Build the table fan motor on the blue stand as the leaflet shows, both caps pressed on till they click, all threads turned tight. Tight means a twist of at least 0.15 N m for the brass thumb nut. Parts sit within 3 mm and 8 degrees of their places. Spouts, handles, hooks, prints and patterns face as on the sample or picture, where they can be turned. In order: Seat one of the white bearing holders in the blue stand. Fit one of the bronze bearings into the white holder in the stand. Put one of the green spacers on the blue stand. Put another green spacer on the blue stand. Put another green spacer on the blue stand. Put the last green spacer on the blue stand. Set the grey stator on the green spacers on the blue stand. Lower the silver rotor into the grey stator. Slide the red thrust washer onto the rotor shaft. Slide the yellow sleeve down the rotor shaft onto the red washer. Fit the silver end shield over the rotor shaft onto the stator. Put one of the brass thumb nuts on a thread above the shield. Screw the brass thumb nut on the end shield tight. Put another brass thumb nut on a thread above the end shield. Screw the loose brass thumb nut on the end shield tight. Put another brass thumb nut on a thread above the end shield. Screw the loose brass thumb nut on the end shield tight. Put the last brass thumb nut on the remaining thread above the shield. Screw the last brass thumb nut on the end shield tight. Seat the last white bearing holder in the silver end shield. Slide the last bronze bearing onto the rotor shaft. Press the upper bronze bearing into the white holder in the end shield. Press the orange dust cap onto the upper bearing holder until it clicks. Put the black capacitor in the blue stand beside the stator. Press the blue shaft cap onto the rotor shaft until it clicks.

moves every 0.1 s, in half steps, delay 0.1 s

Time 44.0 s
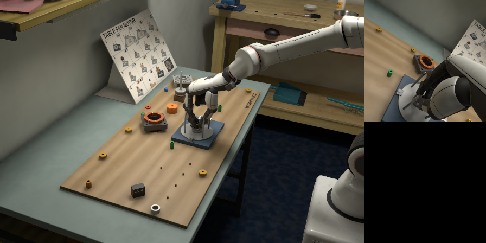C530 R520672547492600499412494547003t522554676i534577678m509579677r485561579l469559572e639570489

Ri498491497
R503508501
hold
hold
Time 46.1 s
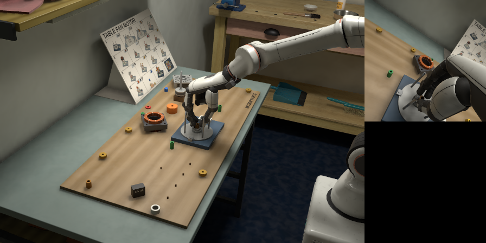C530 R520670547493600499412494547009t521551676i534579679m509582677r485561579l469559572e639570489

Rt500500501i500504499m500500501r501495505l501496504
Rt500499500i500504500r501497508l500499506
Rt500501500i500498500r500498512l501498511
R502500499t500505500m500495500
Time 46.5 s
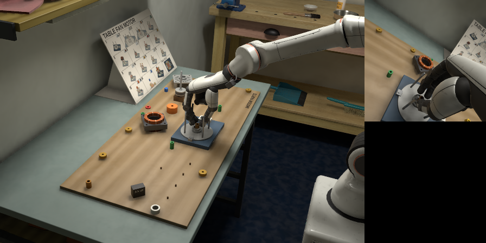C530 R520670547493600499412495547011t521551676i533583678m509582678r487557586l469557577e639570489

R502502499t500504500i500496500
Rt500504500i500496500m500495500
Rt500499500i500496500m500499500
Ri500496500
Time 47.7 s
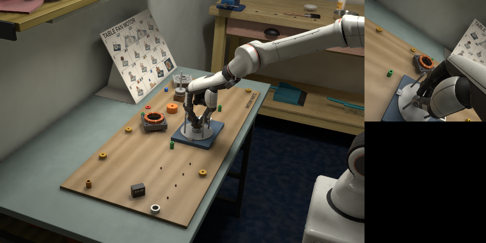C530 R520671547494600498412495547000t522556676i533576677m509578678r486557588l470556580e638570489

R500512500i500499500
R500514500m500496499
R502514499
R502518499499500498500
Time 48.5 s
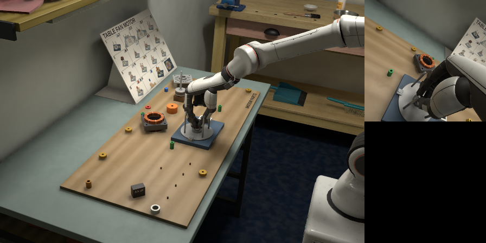C530 R520672548494600498412496547000t522555676i533576677m509577678r486558587l470557578e637570490

hold
R502506499t499504499m500498499
R502500499t500501500m500499500
R500500500t500499500i500501500m500501500
R500500500t500498500
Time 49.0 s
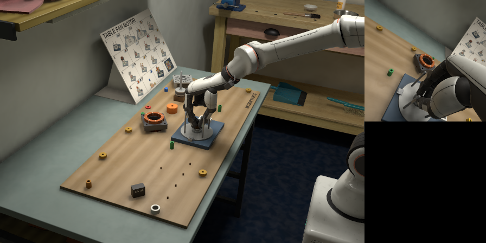C530 R520672547495600498412497547001t522555676i533576677m509578678r486558587l470557578e637570490

Rt500498500i500502500m500502500
R502498499t500497500i500503500m500503500
R502486499t500493500i500508500m500508500r500500501l500500501
R500472500t500493500i500509500m500510500r500500503l500500502
R500464500t500496500i500507501m500506500
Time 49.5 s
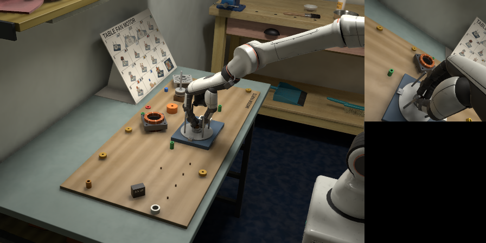C530 R520670547495600498412497547012t522549676i533581677m509583678r486558587l469557579e638570489

R503468501r500500503l500500502
R503480501m500499500r500500503l500500502
Rr500500503l500500502
Rr500500503l501500502
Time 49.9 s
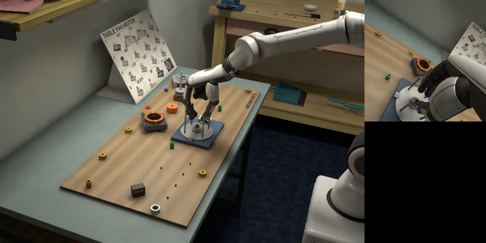C530 R520665547495600498412496547019t522547676i533587678m509587678r486558591l469557581e640570488

hold
R500496500l501499501
R500480500
R500462500i500499500m500499500l500499501
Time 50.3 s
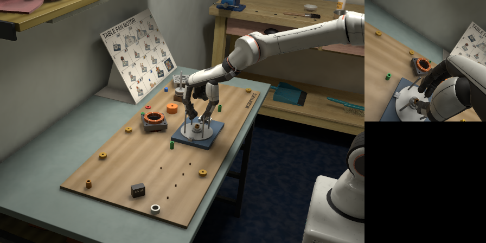C530 R520665547495600498412497547019t522547676i533587678m509587678r486557594l470557583e640570488

R500454500t500503499i500498499m500498499r500500499
R499456498500502500500t500501500i501499500m500499500r500499500
R494462492500508500500t500504499i500498499m500498499r500500499l501500500
R487468485500512500500t501508498i499496499m500496499r500500496l501501497
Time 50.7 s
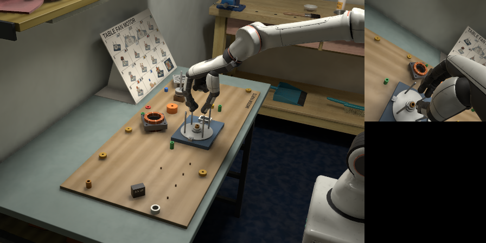C530 R520656547495600498412496547016t522548676i533585678m509585677r486557593l469556584e642570487

R477476474502520499500t501514496i499493498m499493497l501501496
R466484465502528499500r500500496
R459494458503534498500t499492503i501504502m500504502r500500503l500500502
R457504455503536498500i501506502r500500503l500499504
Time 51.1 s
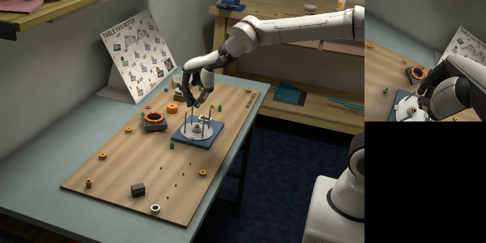C530 R515651542495600499420497560000t523560673i533579676m508579675r486557589l470557581e642570487

R457514455503536501500
R455522456503536501500r500500502
R460528459504534499500
R467532467502528499500
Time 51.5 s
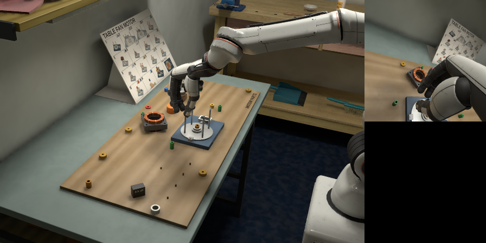C530 R506653532496600502439496579016t521548677i534585678m509585678r486557593l470556584e632571489

R479532476500518500500
R487528485500512500500
R492528491500508500500
R494526495500504500500
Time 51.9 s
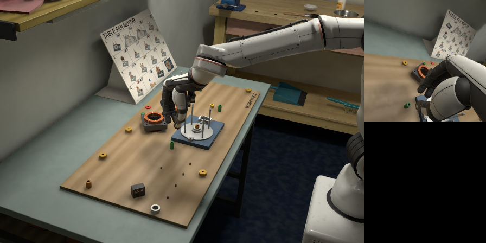C530 R500660527497600504453495588016t521548677i534585678m509585678r486557594l470556585e622572489

R498518497500502500500
R502504499
hold
hold
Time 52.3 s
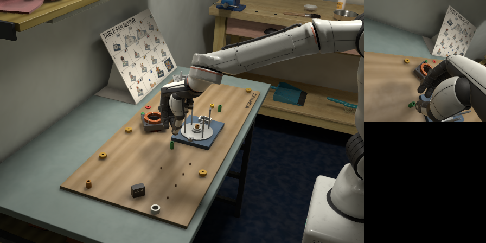C530 R499664526497600504455495589016t521548677i534585678m509585678r486557594l470556585e619573489

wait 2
R503514501
R503532501
R503552501
R503558501t500504500i500497500m500497500
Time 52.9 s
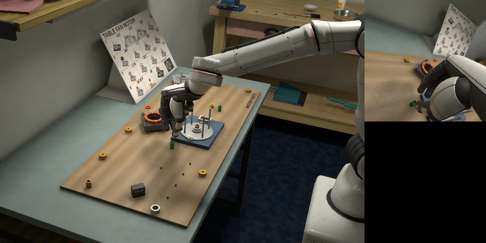C530 R499669526497600504455495589016t521548677i534585678m509585678r486557594l470556585e617573489

R503548501t500506500i500495500m500495500
R503532501t500506500i500495500m500495500
R503514501t500506500i500495500m500495500
Rt500505500i500495500m500495500
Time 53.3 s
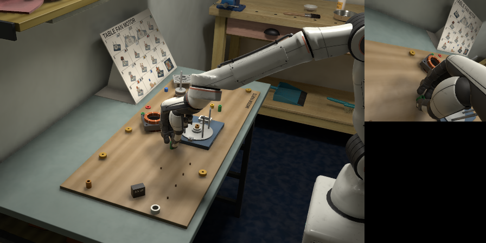C530 R499678526497600504455495589007t522553677i534581678m509581678r486557594l470556585e615574490

Rt500500499i500494500m500499500
Rt500504498i499498499m500498499r500500499
Rt501509497i499498498m500497498r500501497l501500497
Rt501511497r500500496l501501496
